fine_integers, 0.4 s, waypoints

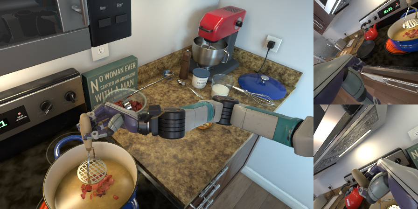R 684 -210 304, 80 56 -21, 60 -79 15, 18, tips 15 28 122, 21 61 122, 5 60 123, -12 58 119, -27 59 108. L 499 147 235, 0 0 -100, -100 0 0, 93, tips 15 10 122, 21 -103 119, 4 -105 123, -13 -106 119, -28 -102 98. Camera 529 175 713, -4 -77 -63, -100 0 6
68411,-21041,30373,-20767,-8415,-17668,1787,1528,2757,12178,2141,6054,12239,483,6034,12288,-1207,5849,11942,-2730,5905,10773,49898,14693,23536,22228,-22181,-12,9310,1499,970,12203,2127,-10341,11905,401,-10493,12290,-1256,-10561,11937,-2837,-10151,9842

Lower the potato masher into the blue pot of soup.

68460,-20690,29765,-20765,-8398,-17684,273,1602,6466,10372,1984,4013,11552,457,4958,11832,-1129,5096,11648,-2725,5901,10782,49733,14807,23553,22252,-22155,-10,9310,1497,969,12203,2128,-10339,11906,401,-10491,12290,-1257,-10562,11937,-2838,-10149,9843
